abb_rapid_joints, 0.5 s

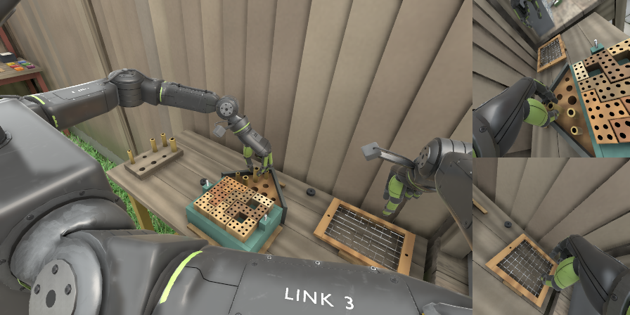R joints -47 114 35 87 105 -40 3, 541 -436 190, -1 0 -100, 99 16 -1, 24, tips 15 20 124, 15 74 126, 6 44 74, -10 40 66, -22 39 59. L joints 88 12 -99 72 106 -45 -22, 531 -81 108, -2 -2 -100, -26 96 -1, 11, tips 15 -33 124, 24 -59 126, 6 -60 125, -10 -43 56, -22 -42 50. Torso joints 446. Base. Camera 35 -377 593, 63 48 -60, 61 -79 1
T_ROB_R: MoveAbsJ [-46.8,114.2,34.9,87.5,105.1,-40.2,3.2], vmax, fine, tool0;
T_ROB_R: g_MoveTo 24.1;
T_ROB_R: Set_thumb [15.4,19.6,124.2];
T_ROB_R: Set_index [15.0,73.8,125.7];
T_ROB_R: Set_middle [6.4,43.6,74.1];
T_ROB_R: Set_ring [-10.2,40.1,66.2];
T_ROB_R: Set_little [-21.8,39.3,59.3];
T_ROB_L: MoveAbsJ [88.1,12.4,-98.9,71.7,106.0,-44.8,-22.1], vmax, fine, tool0;
T_ROB_L: g_MoveTo 11.0;
T_ROB_L: Set_thumb [14.5,-33.5,124.4];
T_ROB_L: Set_index [24.0,-58.6,125.9];
T_ROB_L: Set_middle [6.0,-60.3,125.1];
T_ROB_L: Set_ring [-10.1,-43.0,55.7];
T_ROB_L: Set_little [-22.0,-41.8,50.4];
Set_torso [445.9];
Set_base [0.0,0.0,0.0];

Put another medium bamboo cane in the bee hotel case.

T_ROB_R: g_MoveTo 24.2;
T_ROB_R: Set_thumb [15.5,19.3,124.2];
T_ROB_R: Set_index [14.7,74.3,125.6];
T_ROB_R: Set_middle [6.4,43.7,74.3];
T_ROB_R: Set_ring [-10.3,40.1,65.6];
T_ROB_R: Set_little [-21.0,39.4,58.7];
T_ROB_L: MoveAbsJ [86.7,12.3,-99.1,71.1,105.3,-44.0,-22.7], vmax, fine, tool0;
T_ROB_L: g_MoveTo 0.0;
T_ROB_L: Set_thumb [15.8,-43.8,121.6];
T_ROB_L: Set_index [22.4,-51.8,123.7];
T_ROB_L: Set_middle [5.9,-55.3,123.1];
T_ROB_L: Set_ring [-10.2,-43.2,55.6];
T_ROB_L: Set_little [-21.3,-41.0,51.0];
